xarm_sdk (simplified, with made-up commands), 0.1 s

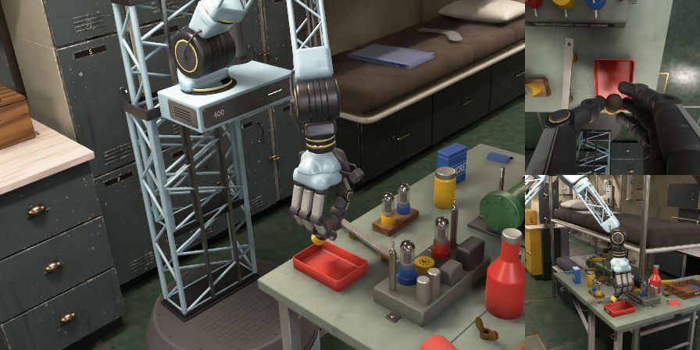R 676 -158 119, 4 0 -100, -2 -100 0, 24, tips 0 -23 176, 30 18 176, 0 25 179, -30 18 176. Camera 1500 -962 826, -70 55 -45, 65 76 -9
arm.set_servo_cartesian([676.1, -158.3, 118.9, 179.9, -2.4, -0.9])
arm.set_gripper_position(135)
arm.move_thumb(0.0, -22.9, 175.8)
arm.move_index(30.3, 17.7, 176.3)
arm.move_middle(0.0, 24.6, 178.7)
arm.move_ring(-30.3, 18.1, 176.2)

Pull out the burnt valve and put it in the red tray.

arm.set_servo_cartesian([670.1, -161.6, 107.5, 180.3, -0.4, 1.2])
arm.set_gripper_position(53)
arm.move_thumb(0.0, -19.2, 174.8)
arm.move_index(30.3, 18.8, 176.8)
arm.move_middle(0.0, 16.1, 176.2)
arm.move_ring(-30.3, 19.3, 176.6)
